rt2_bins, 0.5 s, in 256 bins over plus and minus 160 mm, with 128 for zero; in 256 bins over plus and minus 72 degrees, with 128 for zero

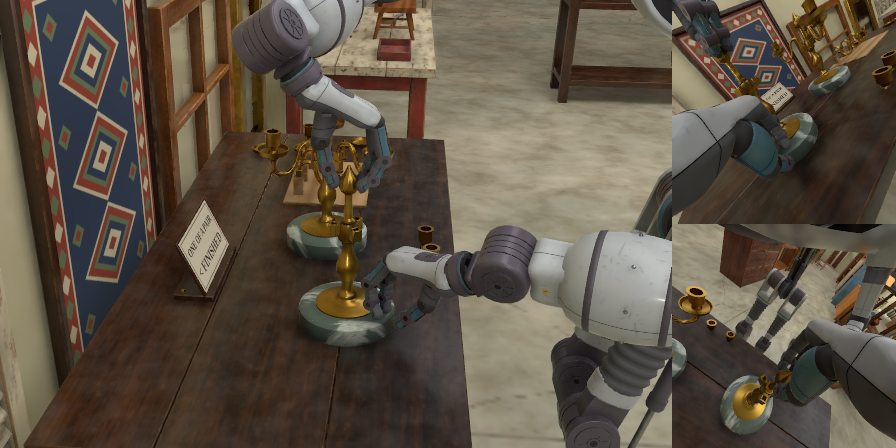R 509 217 261, 0 -1 -100, -98 -18 0, 24, tips 21 34 154, 30 79 155, 5 78 155. L 429 260 48, 35 -18 -92, -81 45 -39, 14, tips 21 -41 153, 30 -75 154, 6 -75 155. Camera 371 1400 741, 12 -90 -43, -99 -14 1

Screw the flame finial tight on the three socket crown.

0 127 129 127 128 127 46 243 129 141 125 127 122 126 128 126 127 128 128 128 128 128 128 228 128 128 128 128 128 128 128 128 128
